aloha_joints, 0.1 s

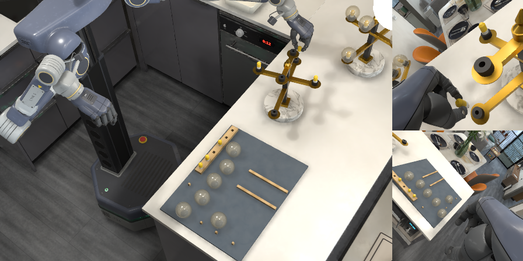R joints 91 90 -36 108 101 -105 12, 343 -372 411, 0 0 -100, 99 15 0, 24, tips 15 20 125, 15 74 126, 6 44 75, -10 40 66, -21 40 59. L joints 38 80 -59 42 64 -64 -6, 709 373 208, 1 -1 -100, -100 6 -1, 3, tips 15 -34 124, 16 -59 125, 7 -45 63, -10 -43 56, -22 -42 51. Torso joints 703. Base. Camera 1131 -1017 1614, -34 49 -80, 87 48 -8
[0.666, 1.388, -1.035, 0.740, 1.111, -1.125, -0.101, 0.03, 0.015, -0.034, 0.124, 0.016, -0.059, 0.125, 0.007, -0.045, 0.063, -0.010, -0.043, 0.056, -0.022, -0.042, 0.051, 1.582, 1.568, -0.623, 1.878, 1.757, -1.835, 0.214, 0.25, 0.015, 0.020, 0.125, 0.015, 0.074, 0.126, 0.006, 0.044, 0.075, -0.010, 0.040, 0.066, -0.021, 0.040, 0.059, 0.703, 0.000, 0.000, 0.000]

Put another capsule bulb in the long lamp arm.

[0.696, 1.334, -1.045, 0.800, 1.086, -1.104, -0.080, 0.00, 0.018, -0.048, 0.120, 0.018, -0.047, 0.121, 0.007, -0.045, 0.063, -0.010, -0.042, 0.056, -0.022, -0.042, 0.051, 1.582, 1.567, -0.623, 1.878, 1.757, -1.834, 0.214, 0.25, 0.016, 0.020, 0.124, 0.014, 0.074, 0.126, 0.006, 0.044, 0.075, -0.010, 0.040, 0.066, -0.021, 0.040, 0.059, 0.703, 0.000, 0.000, 0.000]
